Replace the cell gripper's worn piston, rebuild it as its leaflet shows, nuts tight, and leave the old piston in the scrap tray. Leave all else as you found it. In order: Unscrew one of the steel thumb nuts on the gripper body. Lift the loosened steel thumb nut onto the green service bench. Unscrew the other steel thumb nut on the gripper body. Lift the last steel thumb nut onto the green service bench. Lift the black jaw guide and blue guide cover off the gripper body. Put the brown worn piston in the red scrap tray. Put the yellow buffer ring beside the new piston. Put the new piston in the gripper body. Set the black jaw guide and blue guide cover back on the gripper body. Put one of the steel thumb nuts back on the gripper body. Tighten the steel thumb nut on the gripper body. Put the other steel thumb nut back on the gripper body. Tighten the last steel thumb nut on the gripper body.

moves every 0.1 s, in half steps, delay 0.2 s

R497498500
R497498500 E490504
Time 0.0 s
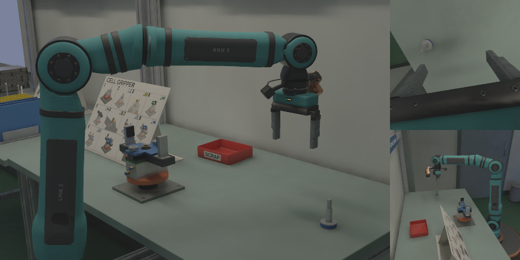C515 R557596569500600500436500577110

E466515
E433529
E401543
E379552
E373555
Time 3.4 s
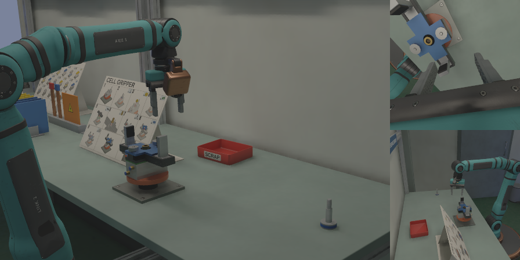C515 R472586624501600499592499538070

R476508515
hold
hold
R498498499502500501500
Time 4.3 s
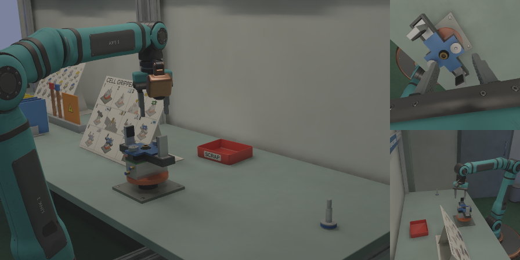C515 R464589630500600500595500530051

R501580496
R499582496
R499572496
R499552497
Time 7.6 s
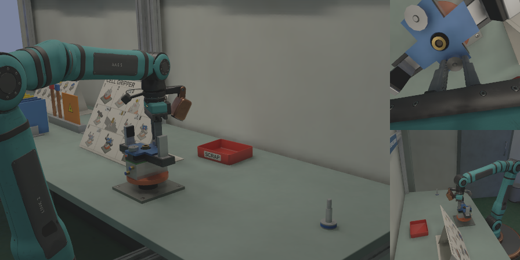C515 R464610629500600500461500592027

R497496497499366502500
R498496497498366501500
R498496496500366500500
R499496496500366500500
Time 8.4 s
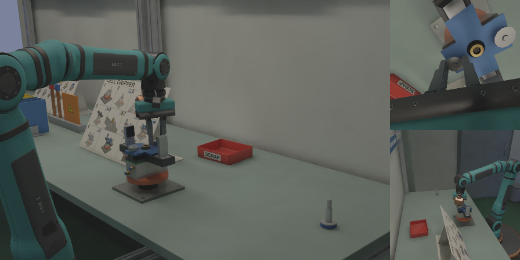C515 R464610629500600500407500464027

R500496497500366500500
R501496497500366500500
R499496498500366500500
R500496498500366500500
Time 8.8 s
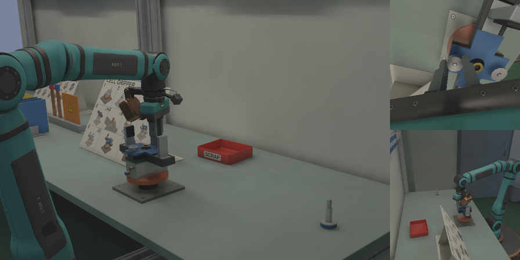C515 R464610629500600500472500404027

R500496498500366500500
R500496498500384500500
R501496498500426500500
R500496497500466500500
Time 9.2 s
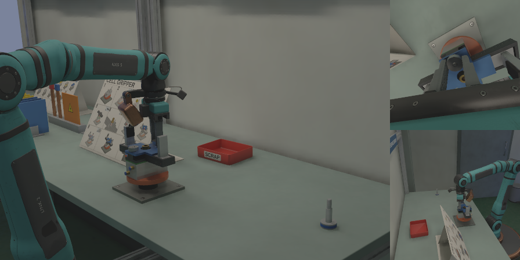C515 R464610629500600500551500414027

hold
hold
hold
R499498499500502500510
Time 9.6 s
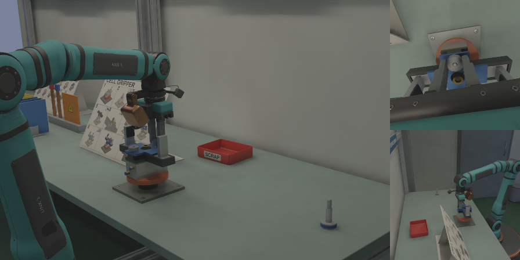C515 R464610629500600500570500429027

R499498499500502500507
hold
hold
R499498499500516500500
R499498499500556500500
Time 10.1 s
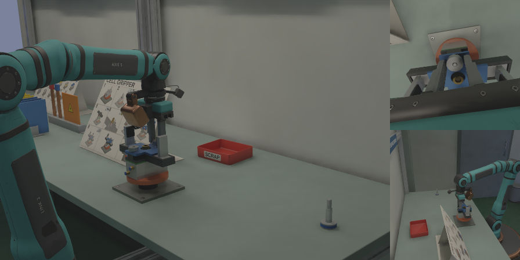C515 R464610629500600500570500428034

R499498499500598500500
R501498498501622498500
R501498498501630498500
R499498498500630500500
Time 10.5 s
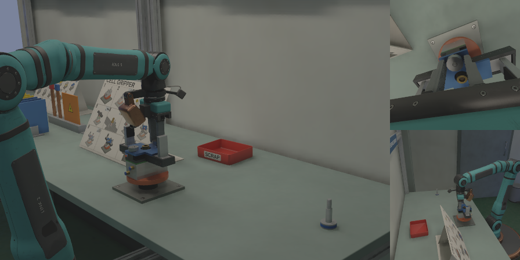C515 R464610629500600500547500412034

R498498498500630500500
R498498498500630500500
R499498498500632500500
R499498498500632500500
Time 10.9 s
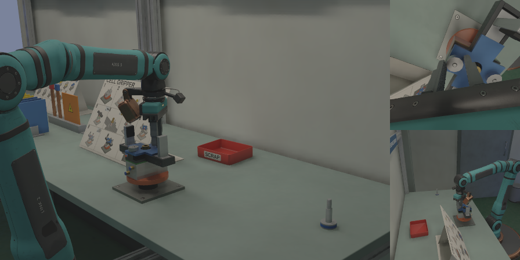C515 R464610629500600500470500405034

R499498498500630500500
R498498499501630498500
R498498499501630498500
R498498499501630498500
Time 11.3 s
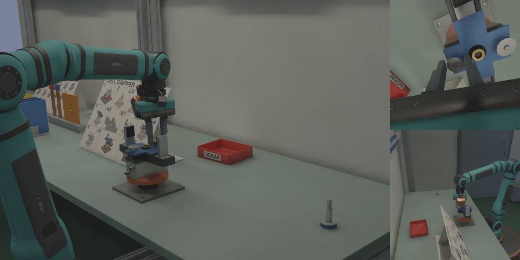C515 R464610629500600499410499456034

R498498500500630500500
R498498498500632500500
R499498498500632500500
R499498498500630500500
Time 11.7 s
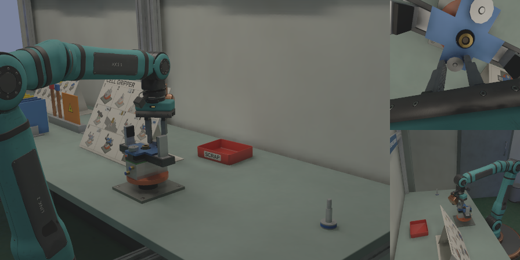C515 R464610629500600499406500534034

R499498499501630499500
R498498499501630498500
R498498499500630500500
R498498500500630500500
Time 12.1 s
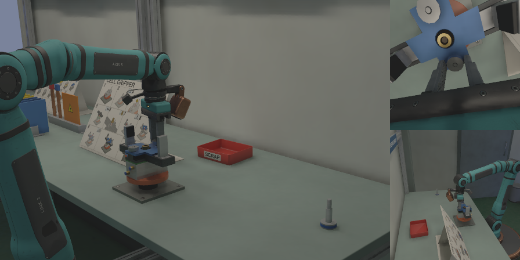C515 R464610629499600500459500591034

R500498500498630500500
R500498498498632500500
R499498498500632500500
R499498498500630500500
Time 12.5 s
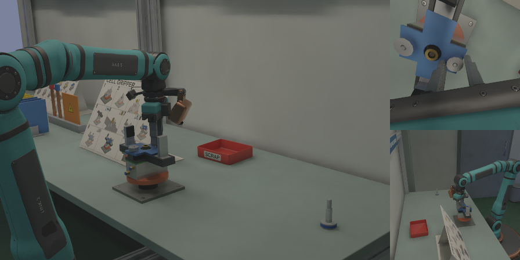C515 R464610629500600500527500596034

R499498499500630500500
R498498499500624500500
R498498499500588500500
R498498498500548500466
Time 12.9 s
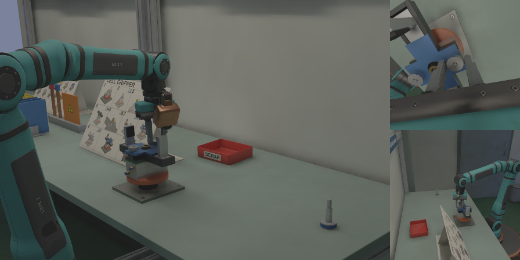C515 R464610629500600500592500538034

hold
hold
hold
R500498498500492500500
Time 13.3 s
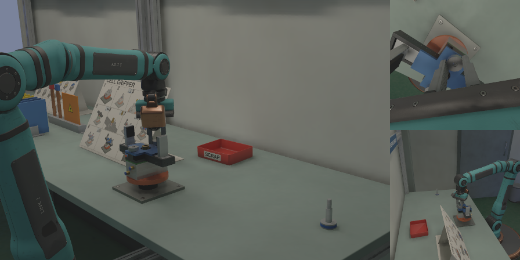C515 R464610629500600500600500498027

R500498498500454500500
R498498498500412500500
R498498498500382500500
R498498500500372500500
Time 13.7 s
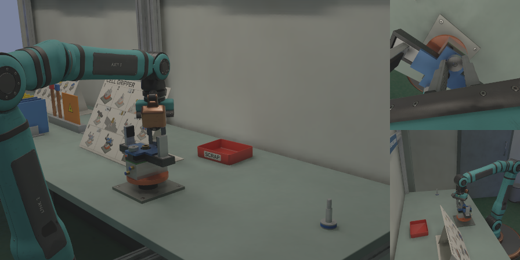C515 R464610629500600500600500506027

R498498499500370500500
R498498499500370500500
R499498499500370500500
R499498498500368500500
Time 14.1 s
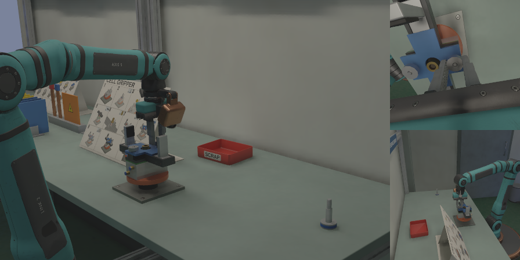C515 R464610629500600500569500572027

R499498498500368500500
R500498498500368500500
R498498498500370500500
R499498498500370500500
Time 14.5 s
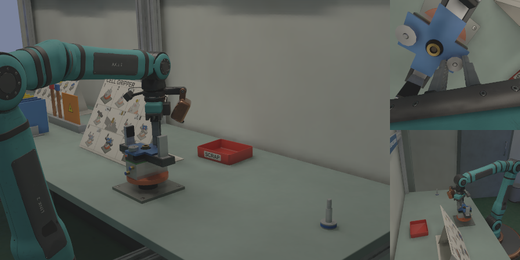C515 R464610629500600500495500600027

R499498497500368500500
R498498499500368500500
R499498499500368500500
R499498498500370500500
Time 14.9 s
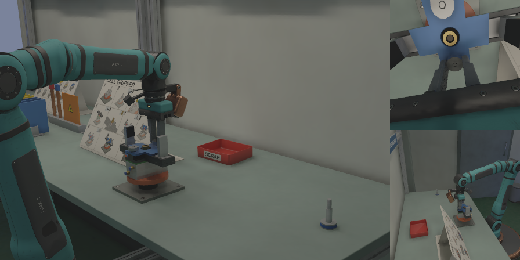C515 R464610629500600500425500566027

R499498498500370500500
R500498498500368500500
R500498498500368500500
R499498498500368500500
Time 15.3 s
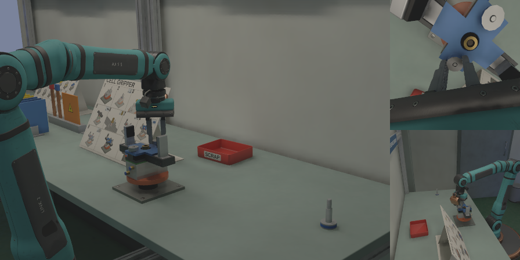C515 R464610629500600500400500492027

R499498497500370500500
R500498497500370500500
R499498498500368500500
R499498498500368500500
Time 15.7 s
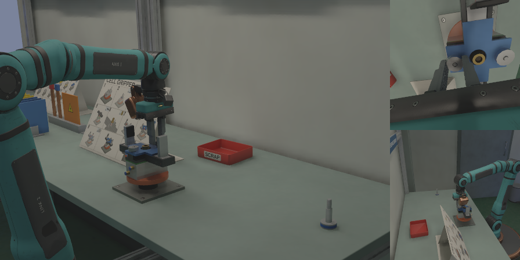C515 R464610629500600500437500422027

R499498498500368500500
R500498498500370500500
R500498498500370500500
R501498498500400500500
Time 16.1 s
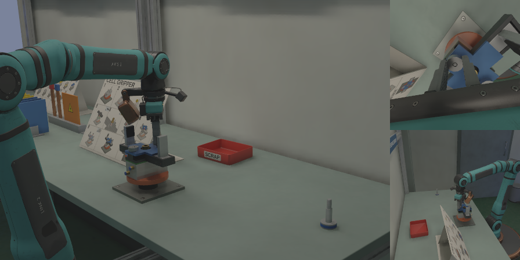C515 R464610629500600500502500400027

R498498499500444500500
hold
R499498499
hold
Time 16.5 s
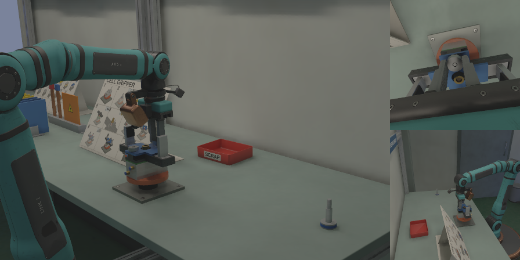C515 R464610629500600500568500427027

R499498499500500500510
R499498499500500500507
hold
hold
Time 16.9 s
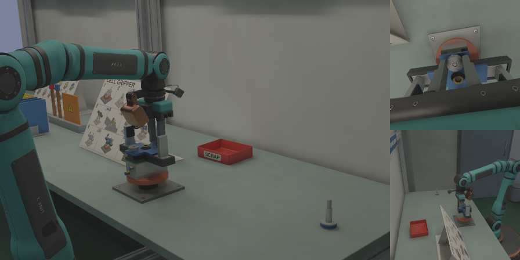C515 R464610629500600500570500428037

hold
R499498499500532500500
R499498499500576500500
R500498497500612500500
R499498497500626500500
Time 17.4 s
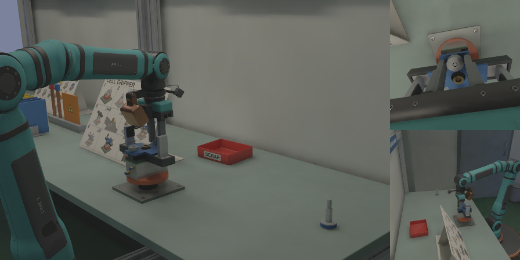C515 R464610629500600500567500425034

R501498498500630500500
R500498500500630500500
R498498500500630500500
R498498498502630500500
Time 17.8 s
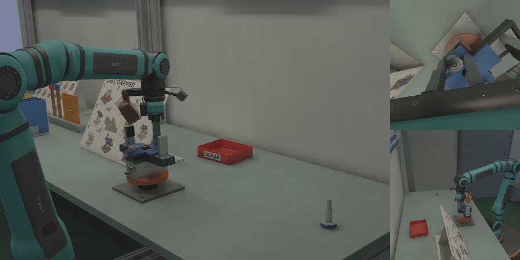C515 R464610629500600500501500400034

R499498498502630499500
R499498498502632499500
R499498499500632500500
R498498499500630500500
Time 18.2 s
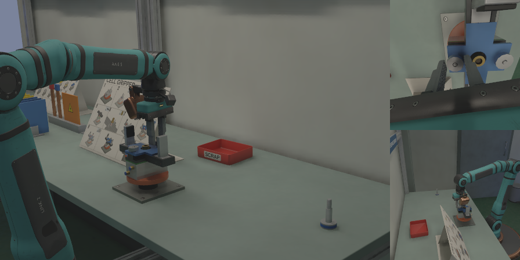C515 R464610629500600500429500430034

R499498497500630500500
R498498498500630500500
R498498498500630500500
R498498498500630500500
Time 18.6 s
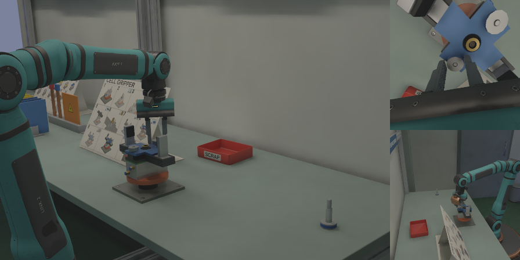C515 R464610629500600500400500492034

R499498498499632498500
R499498498499632498500
R499498499500630500500
R498498499500630500500
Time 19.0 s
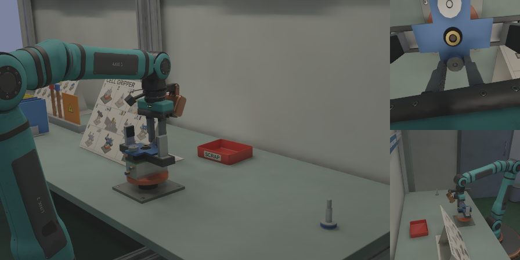C515 R464610629499600500432500574034

R498498499500630500500
R498498500500630498500
R500498500500630498500
R499498498500630500500
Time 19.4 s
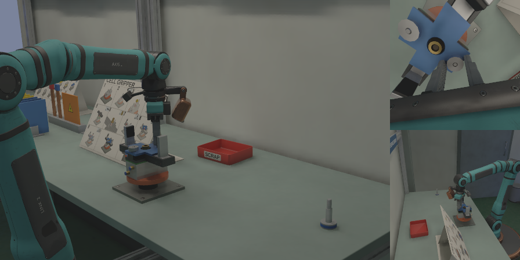C515 R464610629499600500506500600034

R499498498500632500500
R499498498500632500500
R498498499500630500500
R498498499500610500500
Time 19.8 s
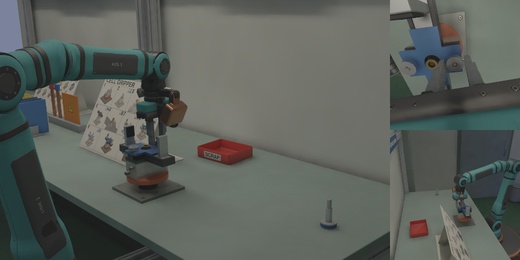C515 R464610629500600500569500573034

R498498499499572502500
R498498498500534502466
R500498498
hold
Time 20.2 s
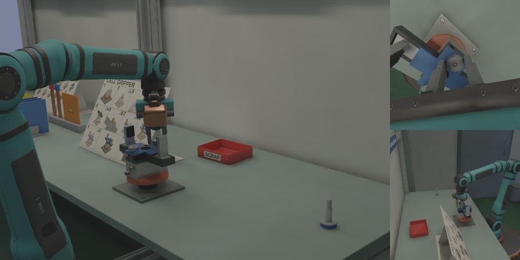C515 R464610629500600500600500503034

hold
R500498498500480500500
R500498498500438500500
R500498498500398500500
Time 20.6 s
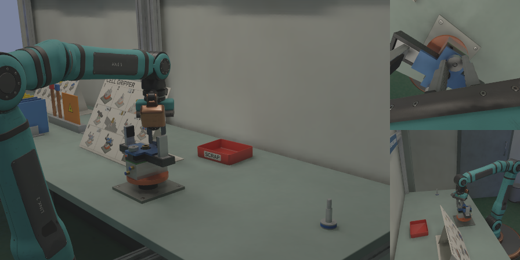C515 R464610629500600500600500498027

R498498498500376500500
R499498498500370500500
R498498499500368500500
R498498499500368500500
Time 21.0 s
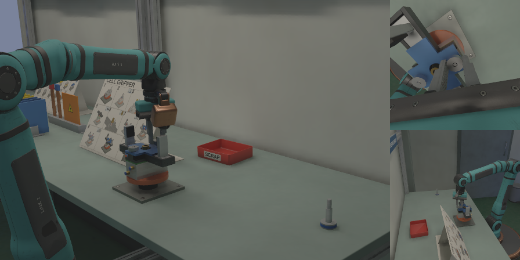C515 R464610629500600500588500547027

R499498498500368500500
R499498498500368500500
R499498498500368500500
R500498498500370500500
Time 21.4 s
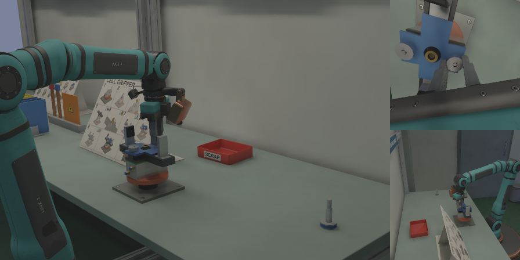C515 R464610629500600500527500596027

R500498498500370500500
R499498497500370500500
R499498497500368500500
R499498499500368500500
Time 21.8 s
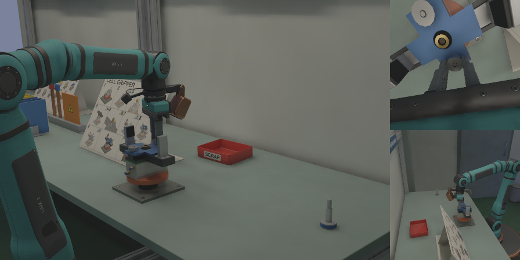C515 R464610629500600499459500591027

R499498498500368500500
R499498498501368502500
R500498498500370502500
R500498498500370500500
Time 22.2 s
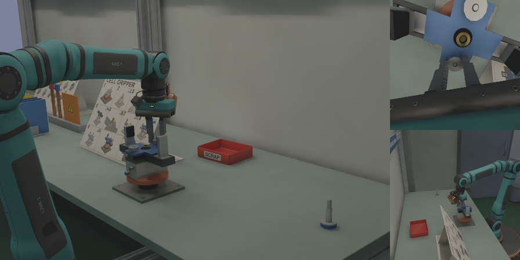C515 R464610629500600500403500523027

R500498498500368500500
R499498497500368500500
R498498499500368500500
R499498499500370500500
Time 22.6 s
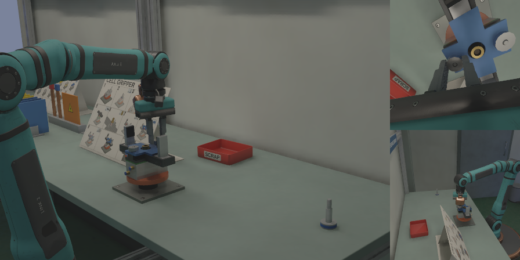C515 R464610629500600500416500446027

R499498498500370500500
R499498498500368500500
R500498498500368500500
R500498498500368500500
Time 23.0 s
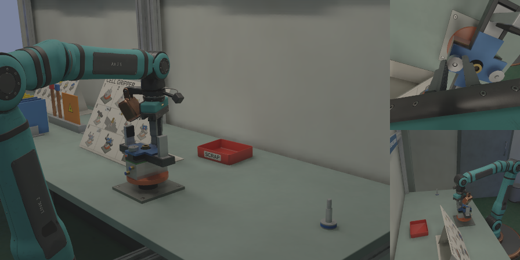C515 R464610629500600500480500402027

R500498498500380500500
R499498497500418500500
hold
R498498499500488500500
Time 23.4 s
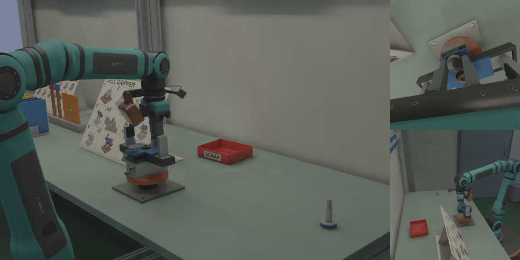C515 R464610629500600500556500417027

hold
hold
R499498499500500500510
R499498499500500500507
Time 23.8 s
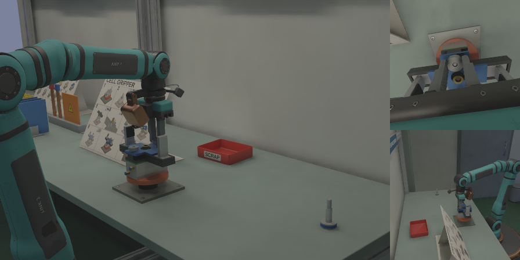C515 R464610629500600500570500428027

hold
hold
R499498499500510500500
R499498499500550500500
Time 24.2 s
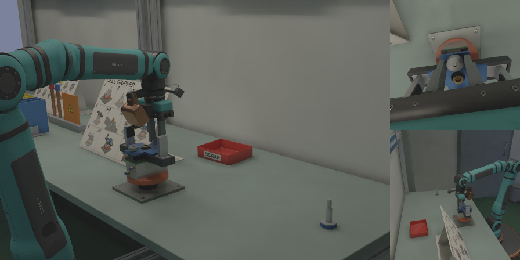C515 R464610629500600500570500428034

R499498499500590500500
R500498497500620500500
R499498497500628500500
R501498498500630500500
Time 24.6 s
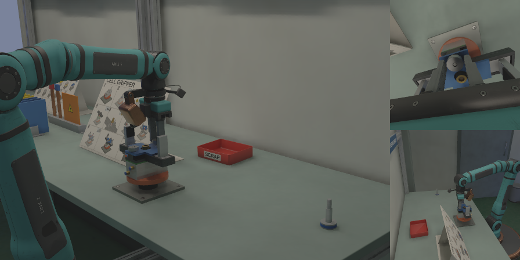C515 R464610629500600500557500418034

R498498500500630500500
R498498500500632500500
R498498499500632500500
R499498498500630500500
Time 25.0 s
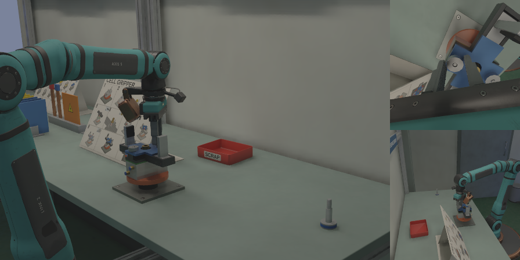C515 R464610629500600500483500401034

R500498497500630500500
R500498497501630498500
R498498499501630498500
R498498499501630498500
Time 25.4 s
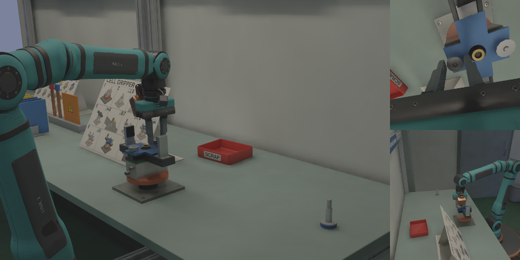C515 R464610629500600499412499452034

R498498500500630500500
R498498498500632500500
R499498498500632500500
R499498498500630500500
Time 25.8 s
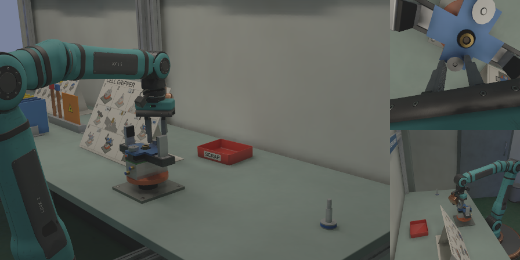C515 R464610629500600500405500530034

R499498498500630500500
R498498499500630500500
R498498499500630500500
R499498498500630500500
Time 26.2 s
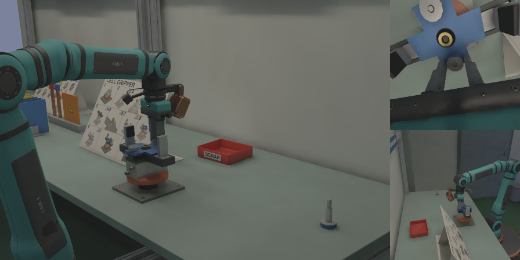C515 R464610629499600500455500589034

R498498498498630498500
R500498498498632498500
R500498500500632500500
R500498500500630500500
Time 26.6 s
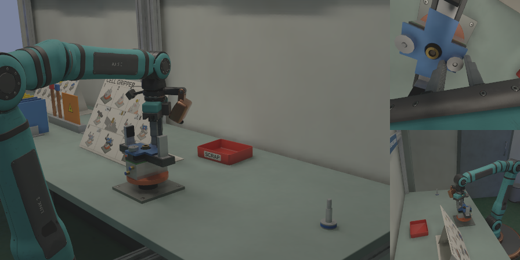C515 R464610629499600500533500594034

R499498499500630500500
R498498499500628500500
R498498499500596500500
R499498498500556500466
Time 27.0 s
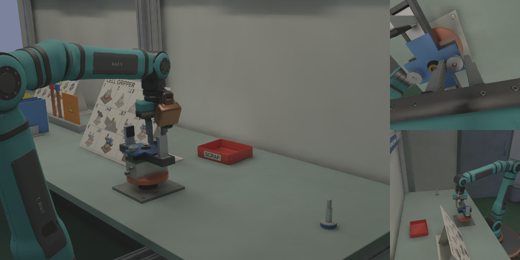C515 R464610629500600500591500542034

hold
hold
hold
R500498498500496500500
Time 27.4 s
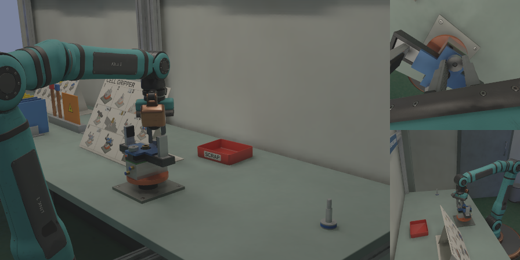C515 R464610629500600500600500499027

R500498498500464500500
R500498498500420500500
R498498498500386500500
R498498498500372500500
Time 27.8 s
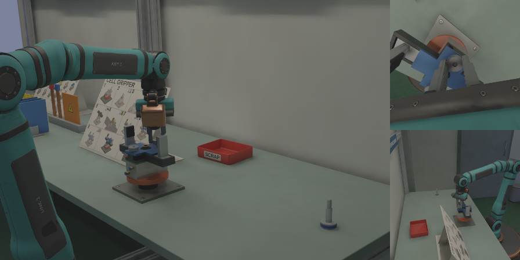C515 R464610629500600500600500504027

R499498497500370500500
R498498499500370500500
R499498499500368500500
R499498498500368500500
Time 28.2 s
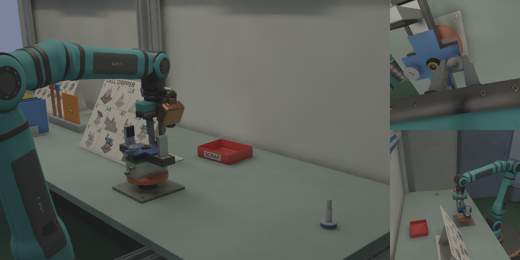C515 R464610629500600500572500570027

R499498498500368500500
R500498498500370500500
R500498498500370500500
R498498498500368500500
